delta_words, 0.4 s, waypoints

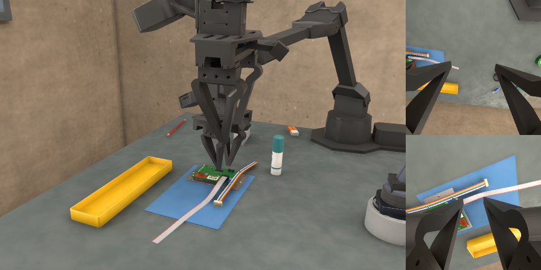R 42 306 685, -3 99 -10, -65 -9 -75, 30. L 31 132 409, -2 100 1, -31 1 -95, 66. Camera 389, 0 34 94, 100 0 0

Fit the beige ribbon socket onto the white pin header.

R left 4 down 5 near 18 tipaway 4 cw 33 tipright 3 L left 1 tipaway 0
